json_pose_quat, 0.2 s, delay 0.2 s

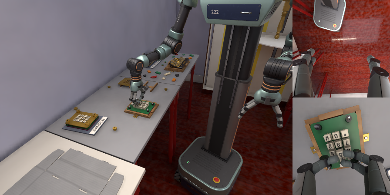R 426 -342 48, 1 0 -100, 99 13 1, 6, tips 0 -15 130, 12 11 131, -12 6 130. L 263 250 115, 0 0 -100, -21 98 0, 126, tips 0 75 145, 12 -74 147, -12 -74 147. Base. Camera 1011 319 621, -60 -60 -53, -68 73 -6
{"right": {"position": [0.426, -0.342, 0.048], "rotation": [0.002, 0.659, 0.752, 0.005], "gripper": 0.006, "thumb": [0.000, -0.015, 0.130], "index": [0.012, 0.011, 0.131], "middle": [-0.012, 0.006, 0.130]}, "left": {"position": [0.263, 0.250, 0.115], "rotation": [0.000, 0.107, -0.994, -0.001], "gripper": 0.126, "thumb": [0.000, 0.075, 0.145], "index": [0.012, -0.074, 0.147], "middle": [-0.012, -0.074, 0.147]}, "base": [0.000, 0.000, 0.000]}

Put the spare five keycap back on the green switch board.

{"right": {"position": [0.427, -0.342, 0.045], "rotation": [0.003, 0.659, 0.752, 0.005], "gripper": 0.000, "thumb": [0.000, -0.013, 0.128], "index": [0.012, 0.007, 0.129]}}
